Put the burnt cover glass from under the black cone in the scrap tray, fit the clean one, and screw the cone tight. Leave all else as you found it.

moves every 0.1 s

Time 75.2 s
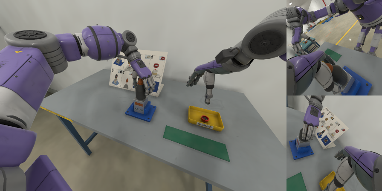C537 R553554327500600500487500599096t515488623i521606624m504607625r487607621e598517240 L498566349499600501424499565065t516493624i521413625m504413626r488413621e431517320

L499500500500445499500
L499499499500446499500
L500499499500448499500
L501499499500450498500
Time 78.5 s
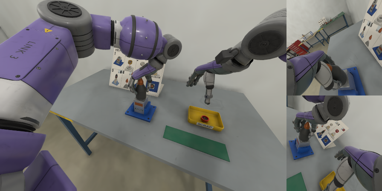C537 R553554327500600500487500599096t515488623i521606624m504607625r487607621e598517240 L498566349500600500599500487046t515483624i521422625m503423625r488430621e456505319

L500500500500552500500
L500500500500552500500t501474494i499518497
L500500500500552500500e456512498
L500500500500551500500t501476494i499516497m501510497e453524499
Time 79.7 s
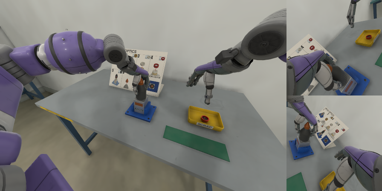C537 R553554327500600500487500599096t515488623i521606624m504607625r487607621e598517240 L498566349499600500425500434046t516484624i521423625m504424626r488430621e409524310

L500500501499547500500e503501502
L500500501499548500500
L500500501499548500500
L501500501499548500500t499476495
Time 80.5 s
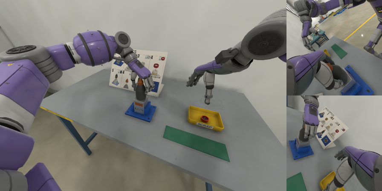C537 R553554327500600500487500599096t515488623i521606624m504607625r487607621e598517240 L498566350501600501418500558045t522483624i520422626m503424625r488430621e425525319

L501500499499528501500t490477495e530496511
L501500499499518501500t486478495i501516497
Lt482479495
L500500499499503501500
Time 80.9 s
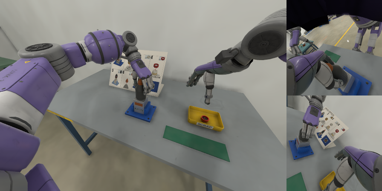C537 R553554327500600500487500599096t515488623i521606624m504607625r487607621e598517240 L498566349500600501435500576045t521483625i519421625m503425625r488430621e432524321

hold
hold
hold
Lt488477494i502517497m502507498
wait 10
Lt488476494i502517497
hold
hold
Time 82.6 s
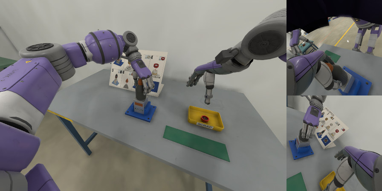C537 R553554327500600500487500599096t515488623i521606624m504607625r487607621e598517240 L498566350500600500435500576045t516483625i521421626m503425625r488430621e432524321

hold
hold
Lt490477494i501516497m502506499
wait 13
Lt494487498i501509499m501504500
Lt499499500i500501500m500501500
Lt500501500i500499500m500499500r500499500
Lt500501500i500498500m500498500r500498500
Lt500501500i500498500m500498500r500497500
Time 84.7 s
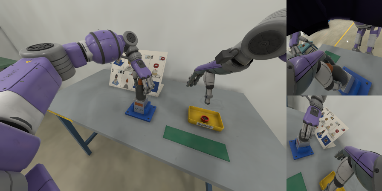C537 R553554327500600500487500599096t515488623i521606624m504607625r487607621e598517240 L498566349500600500436500577050t516486625i521419626m503423626r488429621e433524322

Lt500502500i500498500m500498500r500497500
Lt500508499i500493500m501491499r500488500
Lt499507500m501491500r500486500
Lt499505500i500497500m500494500
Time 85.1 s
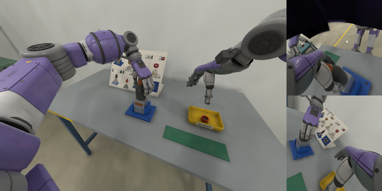C537 R553554327500600500487500599096t515488623i521606624m504607625r487607621e598517240 L498566349500600500437500577063t516492624i521413626m504415625r488418622e433524322

hold
L500496500500493500500t500504500i500497500m500496500r500495500
L500488500500477500500t500509500i500491500m500491500r500490500
L499476500500467500500t500513500i500486500m500486500r500487500
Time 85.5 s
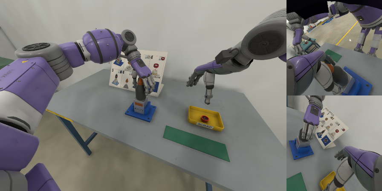C537 R553554327500600500487500599096t515488623i521606624m504607625r487607621e598517240 L498564349499600500426500567074t515498625i521409626m504409626r488409622e429524320

L499464500500465500500t500515498i500486498m500485499r500487500
L500456500500467499500i500491498e478485487
L500453500500469499500r500494500e484480488
L492457504500473500500e486486489
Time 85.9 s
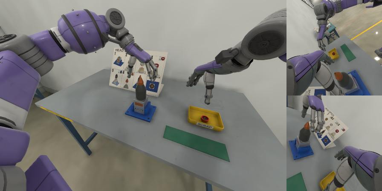C537 R553554327500600500487500599096t515488623i521606624m504607625r487607621e598517240 L498544350500600500402500519096t515512623i521397625m504394625r488394622e418516314

L477468511500476500500r500498500e484497490
L465483517500480500500e481506490
L458492521500482500500
L458498521500486500500
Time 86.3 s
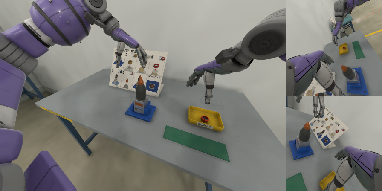C537 R553554327500600500487500599096t515488623i521606624m504607625r487607621e598517240 L485537356500600500400500492096t515512623i521396625m504394625r488393622e412519311

L461501520500489500500
L467501517500492500500
L476500512500495501500
L486500508500497501500
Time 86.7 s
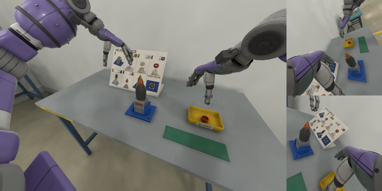C537 R553554327500600500487500599096t515488623i521606624m504607625r487607621e598517240 L471538363500600500402500479096t515512623i521396625m504394625r488393622e408521308

L494500503
hold
hold
hold
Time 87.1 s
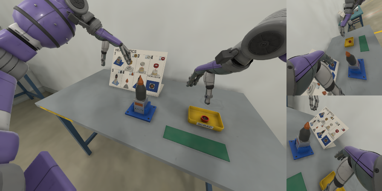C537 R553554327500600500487500599096t515488623i521606624m504607625r487607621e598517240 L469538364500600500402500478096t515512623i521396625m504394625r488393622e408521308

hold
hold
hold
hold
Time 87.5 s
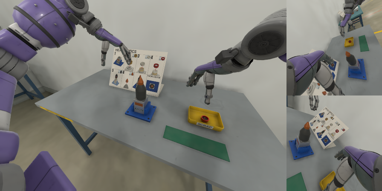C537 R553554327500600500487500599096t515488623i521606624m504607625r487607621e598517240 L469538364500600500402500478096t515512623i521396625m504394625r488393622e408521308

hold
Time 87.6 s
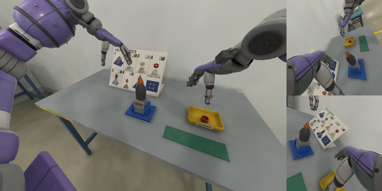C537 R553554327500600500487500599096t515488623i521606624m504607625r487607621e598517240 L469538364500600500402500478096t515512623i521396625m504394625r488393622e408521308

hold
hold
hold
hold
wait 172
done
